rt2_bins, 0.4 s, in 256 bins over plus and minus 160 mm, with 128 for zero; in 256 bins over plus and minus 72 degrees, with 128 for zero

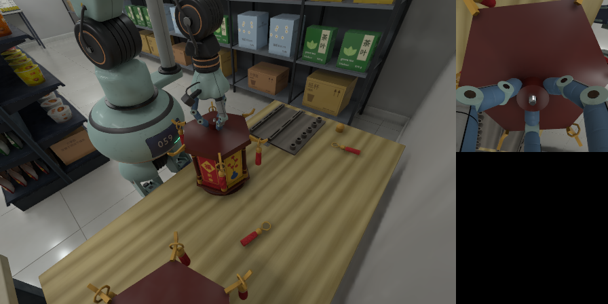R 285 48 227, 0 -1 -100, -93 36 0, 29, tips 0 -21 146, 20 11 146, -20 12 146. Base. Camera 615 -297 562, -47 55 -69, 81 59 -8

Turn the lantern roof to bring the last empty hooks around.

0 128 128 128 128 128 128 230 128 128 128 128 128 128 128 128 128 128 128 128
